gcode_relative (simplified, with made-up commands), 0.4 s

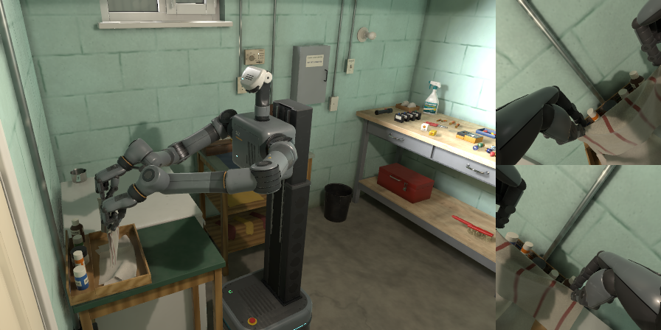R 722 -21 204, 26 0 -97, 97 -1 26, 0, tips 15 38 124, 24 50 125, 6 45 63, -14 43 56. L 741 183 207, 26 -5 -96, -95 17 -27, 0, tips 14 -38 124, 24 -48 124, 6 -45 63, -14 -42 56. Base. Camera 872 1272 886, -47 -78 -41, -86 51 1

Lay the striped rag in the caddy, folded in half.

T1 G91 G1 X40.0 Y12.8 Z-6.9 A0.0 B-4.3 C0.4 S0.5
T2 G91 G1 X39.6 Y12.9 Z-6.4 A-0.8 B-4.2 C0.2 S0.0
